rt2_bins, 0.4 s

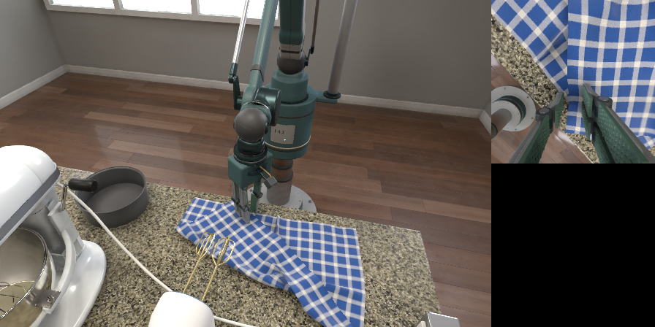R 844 -18 26, 1 -1 -100, 78 -62 2, 34. Camera 1460 119 723, -75 -18 -63, -24 97 0

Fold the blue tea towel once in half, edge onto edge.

0 129 127 127 128 128 128 217
